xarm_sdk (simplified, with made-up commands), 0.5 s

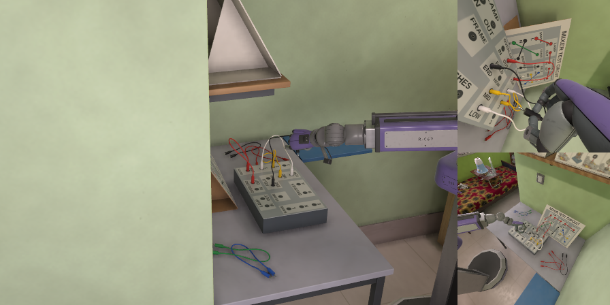R 353 -562 1018, -51 -61 -60, 76 -65 0, 0, tips 18 37 104, 20 56 103, 7 33 70, -8 29 65, -17 31 57. Base. Camera 1617 687 1928, -53 -71 -47, -80 60 0
arm.set_servo_cartesian([353.3, -562.4, 1017.8, 179.6, 53.2, 49.5])
arm.set_gripper_position(0)
arm.move_thumb(17.5, 37.3, 104.3)
arm.move_index(19.7, 56.3, 102.6)
arm.move_middle(7.0, 32.5, 70.0)
arm.move_ring(-7.7, 28.6, 64.7)
arm.move_little(-16.7, 30.6, 56.8)
base.move(0.0, 0.0, 0.0)

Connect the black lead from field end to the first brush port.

arm.set_servo_cartesian([344.9, -557.2, 911.1, 179.8, 52.8, 49.6])
arm.set_gripper_position(3)
arm.move_thumb(20.5, 56.3, 89.3)
arm.move_index(22.7, 42.3, 93.6)
arm.move_ring(-8.0, 28.7, 63.2)
arm.move_little(-16.2, 30.0, 58.4)
